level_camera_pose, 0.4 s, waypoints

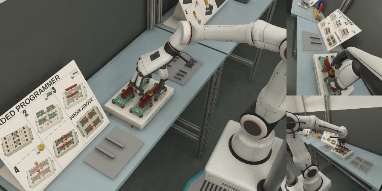R 25 1028 1036, -4 100 -1, -98 -4 -18, 47, tips 22 32 177, 34 101 178, 9 101 178, -14 57 94, -31 56 84. Base. Camera 1121, 0 71 70, 100 0 0
R506757509496600499402496482047t500500500i500500500m500500500r500500500l500500500 B500500500

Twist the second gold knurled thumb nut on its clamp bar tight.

R506757509496600499402496482040t500506500i500494500m500495500
